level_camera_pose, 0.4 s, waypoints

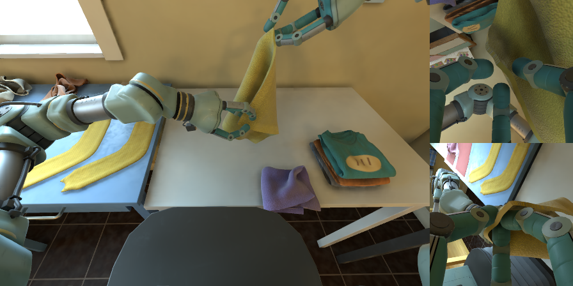R 118 118 406, -84 53 15, 52 85 -10, 2, tips 0 -11 145, 4 6 143, -7 4 144. L 79 288 328, 89 40 21, -27 9 96, 20, tips 0 20 146, 15 -9 145, -15 -8 145. Base. Head 0 49. Camera 1293, 0 75 66, 100 0 0
R530530351416553515552585490002t500500500i500500500m500500500 L520572332589540521473509596020t500500500i500500500m500500500 B500500500 E500500

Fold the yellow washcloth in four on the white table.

R530530351416553515552585490000t500510495i491492493m511493493 L520572332589540521473509596016t500498501i499500501m500500501 E500499
